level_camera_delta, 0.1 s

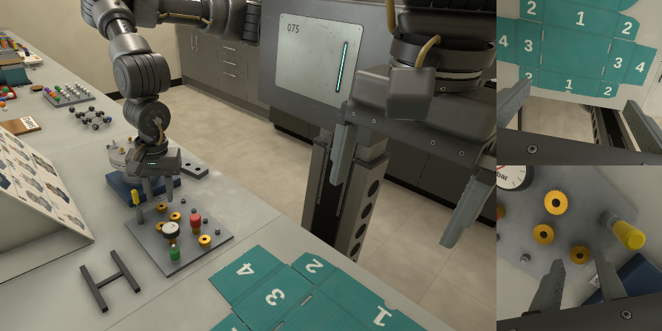R -197 460 584, 0 100 0, -100 0 -8, 35. L 148 193 248, 0 100 0, -65 0 76, 110. Base. Camera 517, 1 53 85, 100 -3 0

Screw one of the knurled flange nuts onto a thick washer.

R500507500500500500500 L500500500 B500500500
